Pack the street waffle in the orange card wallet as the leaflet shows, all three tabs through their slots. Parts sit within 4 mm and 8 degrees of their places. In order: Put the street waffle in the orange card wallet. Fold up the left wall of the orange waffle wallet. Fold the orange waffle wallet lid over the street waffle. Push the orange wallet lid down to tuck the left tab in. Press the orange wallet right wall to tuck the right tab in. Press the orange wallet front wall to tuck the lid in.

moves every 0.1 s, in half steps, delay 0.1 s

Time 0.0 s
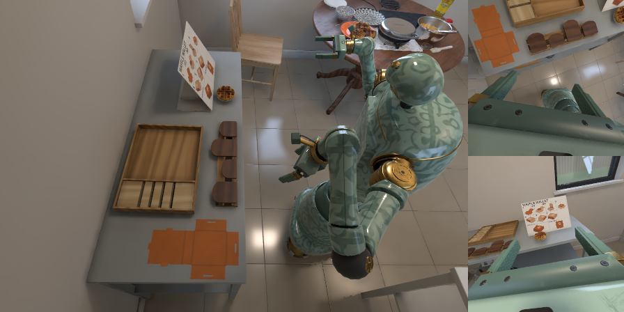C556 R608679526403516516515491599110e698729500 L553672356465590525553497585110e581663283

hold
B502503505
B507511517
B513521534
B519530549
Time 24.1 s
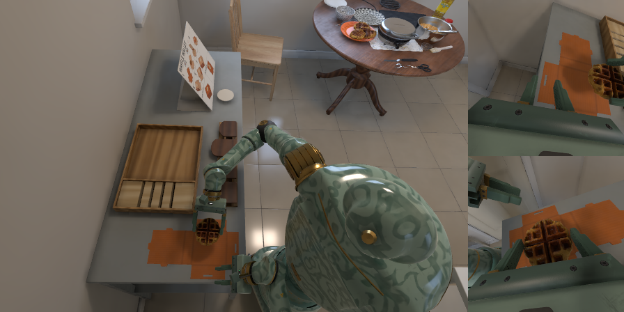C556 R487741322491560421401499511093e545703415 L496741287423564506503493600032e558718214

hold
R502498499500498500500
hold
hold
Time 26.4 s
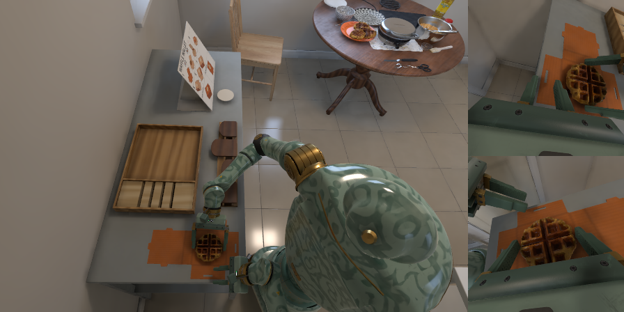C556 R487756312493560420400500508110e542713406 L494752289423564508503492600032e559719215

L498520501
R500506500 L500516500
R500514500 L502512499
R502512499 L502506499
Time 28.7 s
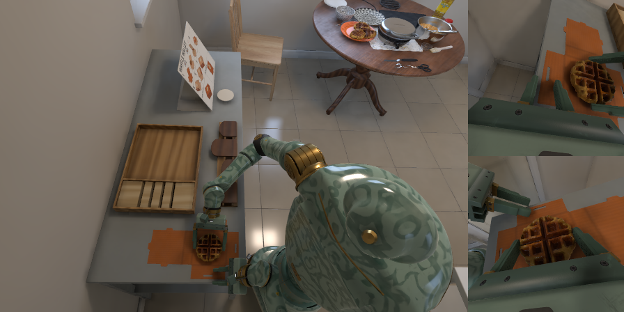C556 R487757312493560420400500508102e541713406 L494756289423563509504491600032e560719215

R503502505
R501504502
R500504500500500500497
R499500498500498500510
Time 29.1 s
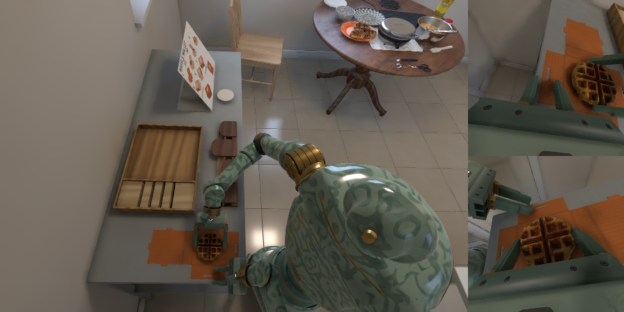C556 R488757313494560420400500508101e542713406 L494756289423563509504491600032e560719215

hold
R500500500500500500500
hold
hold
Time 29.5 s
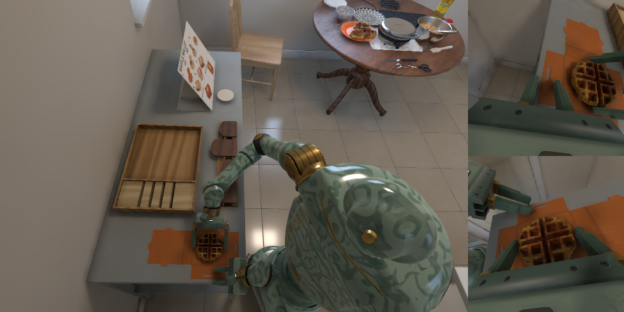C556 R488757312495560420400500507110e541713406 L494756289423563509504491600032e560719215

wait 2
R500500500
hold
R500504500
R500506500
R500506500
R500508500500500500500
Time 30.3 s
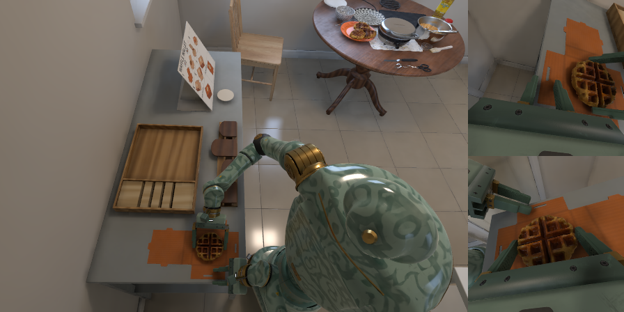C556 R488758313494560420400500507110e542713406 L494756289423563509504491600032e560719215

hold
hold
L502504503501498497500
L502502508
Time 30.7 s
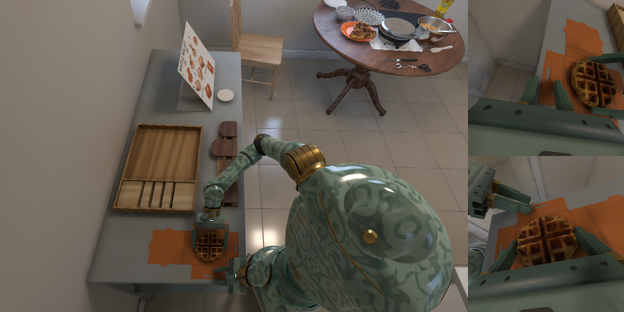C556 R488758312494559419400500507110e542713406 L494756289423563509504491600032e560719215

L503502512
L502500515
hold
L499496505
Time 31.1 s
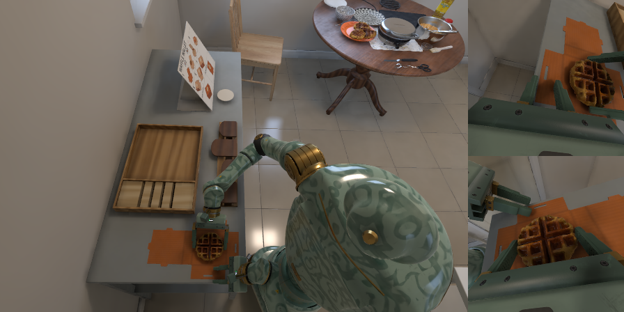C556 R488758312495559419400500507110e542713406 L494756290423563508503491600032e559720217

hold
L499494503
L501496497
L499498491
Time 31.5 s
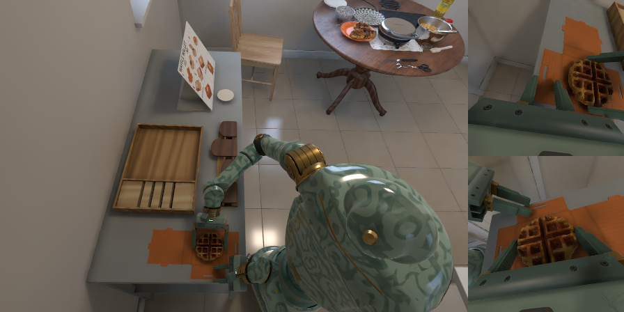C556 R488758312495559419400500507110e542713406 L494756290423564508503491600033e559720217

L499502491
L499506498
L500504507
L499502514
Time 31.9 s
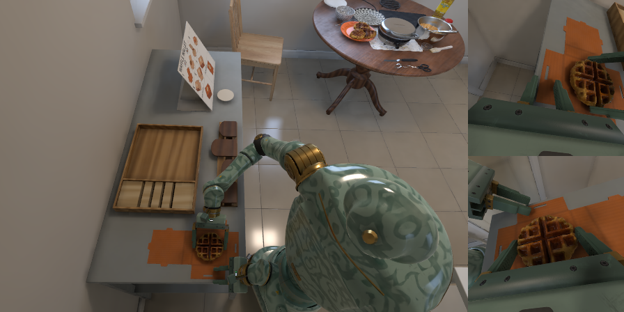C556 R488758312494559419400500507110e542713406 L494756289423564508503491600032e560719216

L498500513
hold
L499496505504502500500
L499490505512502500500
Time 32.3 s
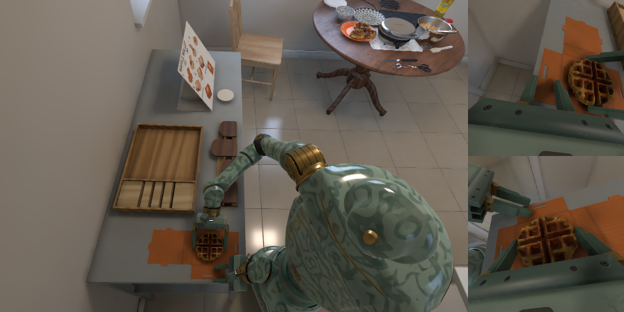C556 R488758312494559419400500507110e542713406 L494756291423564507502492600033e559720217

L499484505519500500500
L499482505523500500500
L499480505526502501500
L500478507528502500500
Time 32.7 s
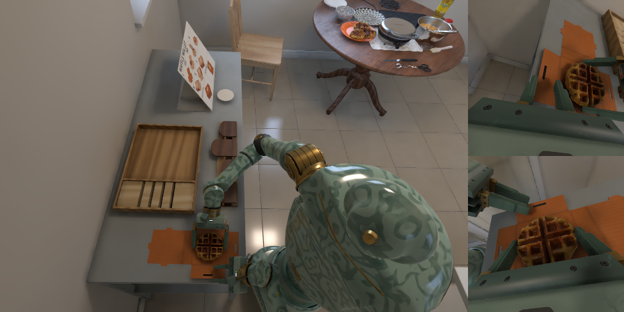C556 R488758312494559419400500507110e542713406 L494753291424563516502479598033e561719213

L499478510528500500500
L500480512526500501500
L500484512522502501500
L499488510516502500500
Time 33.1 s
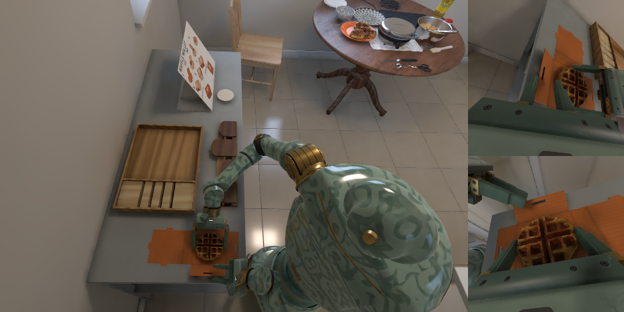C556 R488758312494559419400500507110e542713406 L494749292424559526502463593033e562718209

L499492505509500499500
hold
hold
hold
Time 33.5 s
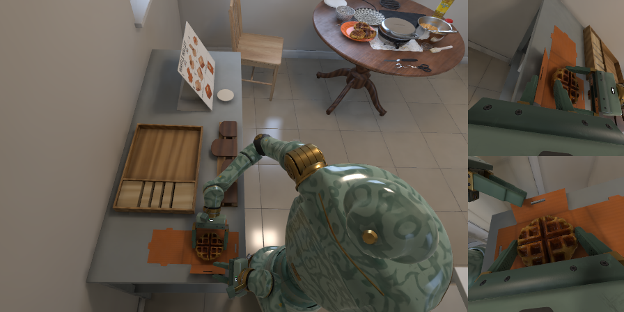C556 R488758312494559419400500507110e542713406 L494748293424558531503456590032e563718208

hold
hold
L498502501
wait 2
L501500502
hold
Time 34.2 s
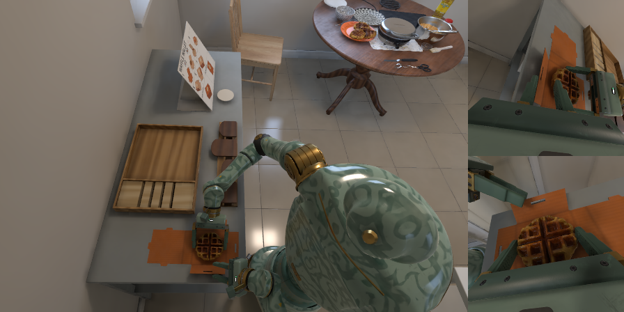C556 R488758312494559419400500507110e542713406 L494748293424558531503456590032e563718208

L501500502500500500494
L500500500
L497500499500502500468
hold
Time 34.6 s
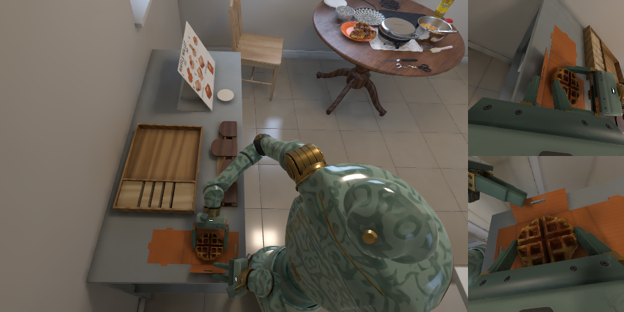C556 R488758312494559419400500507110e542713406 L494748293424558530503456590026e563718209

L499498498
L498498497500500500500
hold
hold
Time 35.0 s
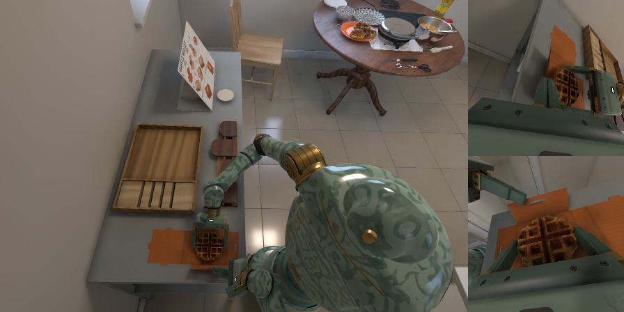C556 R487758312494559419400500507110e542713406 L494748293424557532504455589001e562718208

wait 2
R501504502
R503488505
R502468511
R491442524504502500500e492468526
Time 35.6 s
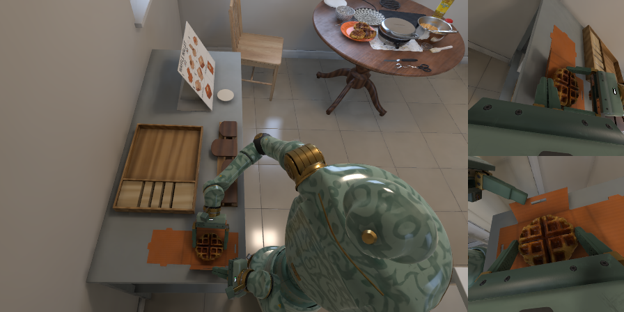C556 R488756313494559420400500507110e542713407 L493748293425557532504456590001e562718208

R479430536508500498487e480456528 L503498501500500504500
R447452532516498495500 L503498501500500507500
R412482525524494493490 L504498500500500507500
R394498517525494492500 L504498500500500507500
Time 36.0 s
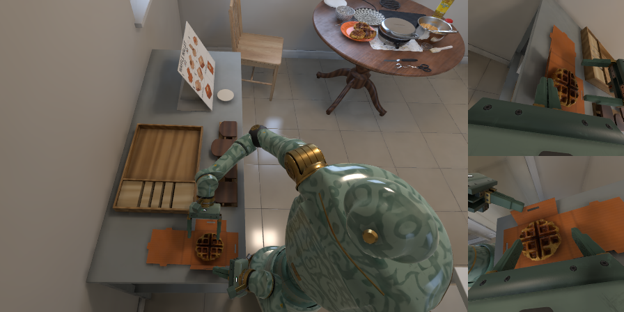C556 R480745319496566425400502507088e536705411 L494747293423555531505456590001e563718208

R392500514523494491490 L503496501501500509500
R392500511516496488500 L504496500501500509500
R393498508510498485491 L504498500500500507500
R395498505505500485500
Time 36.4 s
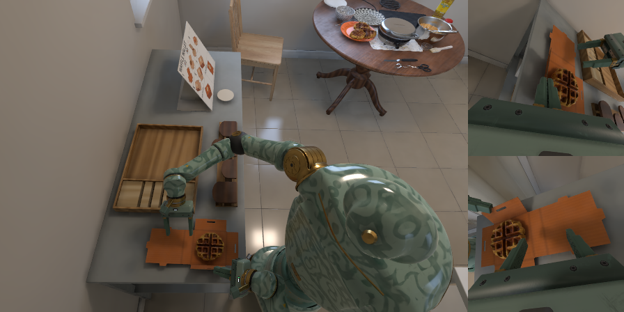C556 R457746322506576435401511503069e516702400 L495747293420551532507456589001e565720207

R399496502502500485496 L502498499499500503500
R417498501502500487500
R440498501499502491500
R469498500
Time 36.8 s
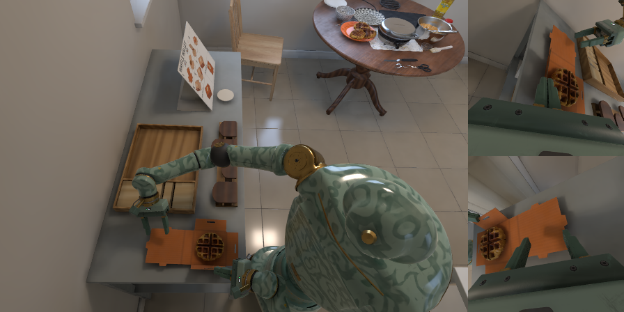C556 R438746323515575436402522503065e499697382 L495747293419550531508456589001e566720207

hold
R500500500501500502500
hold
L500500500
R500502500
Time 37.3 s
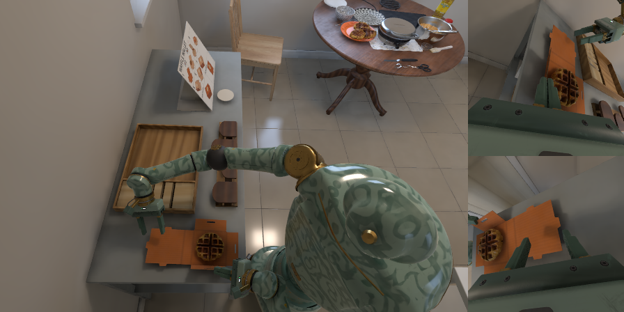C556 R435745323515575436403523503065e496695377 L495747293419549531508456590001e566720207

R501514497
R501526495
R503532493
R503528493503498501500
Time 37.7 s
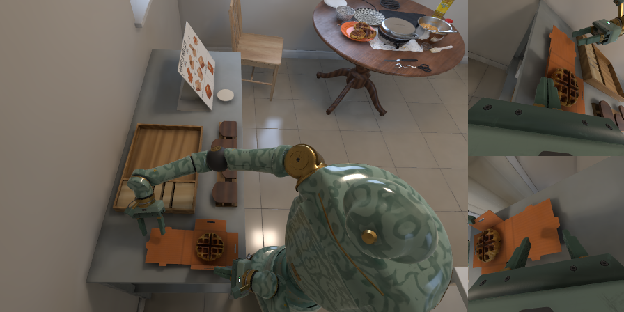C556 R435748322515575436403523503065e496696376 L495747293419549531508456589001e566720207

R509520495
R512514497500500500500
R514508501
R514498501500500500496
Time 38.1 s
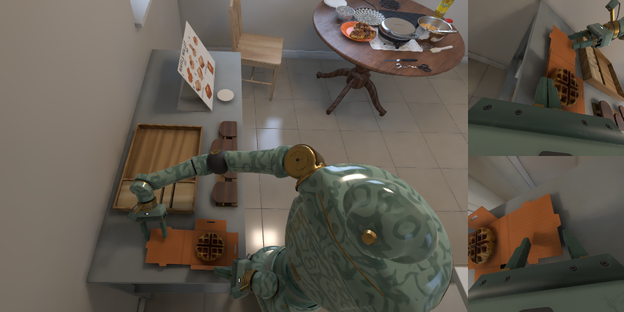C556 R437753321516576437403522503065e497698375 L495747293419549531508456589001e566720207

R516476500500500504500e516510530 L500500500501500497500
R521452499500500507489 L498500501500500496500
R531436500495500508500 L497500502500500493500
R543426498489500509484 L495500503500500493500
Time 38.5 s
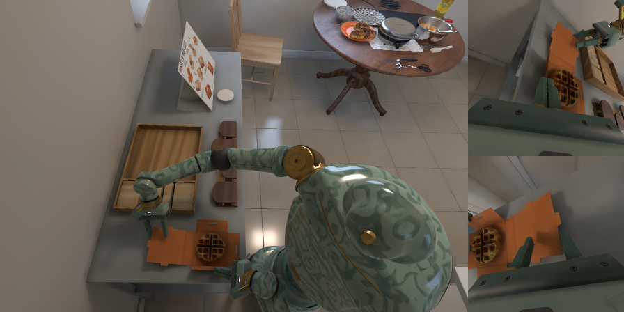C556 R440749322513576437402519503051e500699381 L495747293420552531507456590001e565720207

R557426498479502508500 L494500501500500493500
R568428501471504506485 L496502500500500493500
R572440503465504504500e570518563 L497502502501500495500
R569454503464502503493 L498502501
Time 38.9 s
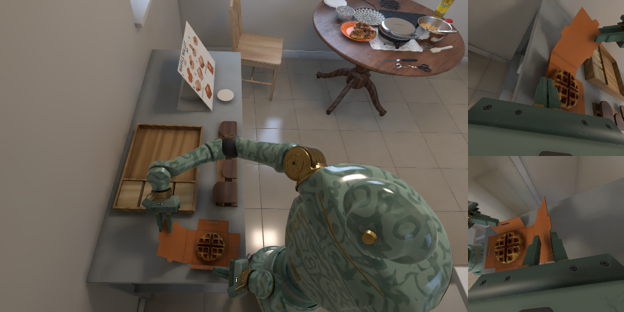C556 R450733321506568427401513504021e510700396 L494747293423556532505456590001e563718208

R558470503471502501500
R543480502477502500500 L500502500499500498500
R524490502
R507498500495500499500
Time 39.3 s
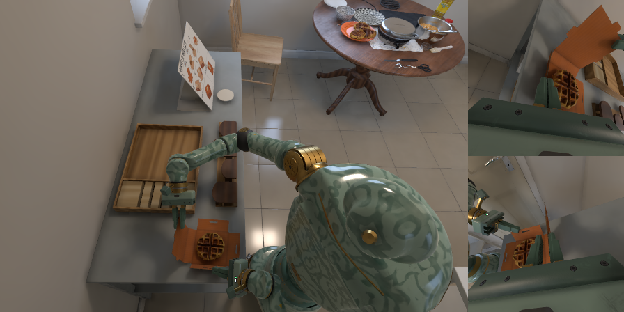C556 R462726322503552414401512503014e523703405 L494748293424556532504455589001e563718208

R500500500
R500500500500500500487
hold
hold
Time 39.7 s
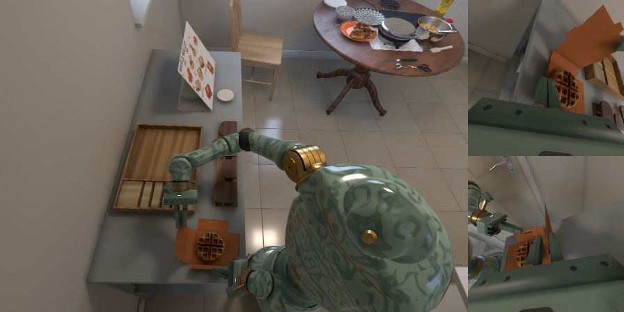C556 R463726322503550413401512503009e524704405 L494748293424556532505455589001e563718208

hold
hold
hold
hold
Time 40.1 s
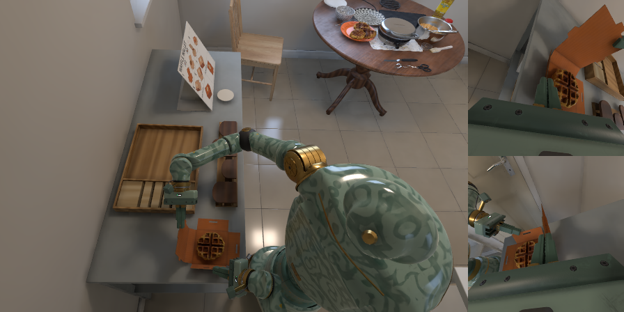C556 R463725322501550413401511505002e525704405 L494748293424557532504455589001e563718208

hold
R521500499498494513500
R534500498500494528500
R541502499500494535500
R541502499499494533500
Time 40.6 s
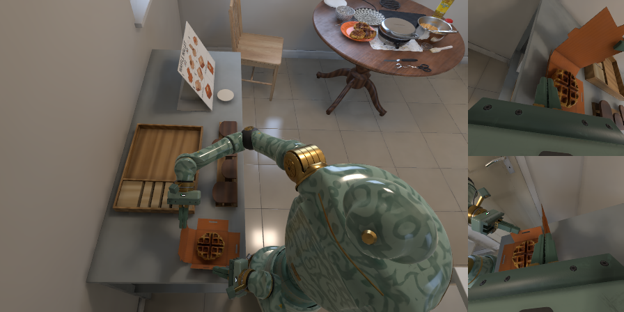C556 R467725322494550414400496505002e532704409 L494748293424557532504455589001e563718208

R541504499501496532500
R538506498500496531500
R538510498501494532500e552518506
R538510498501494532500
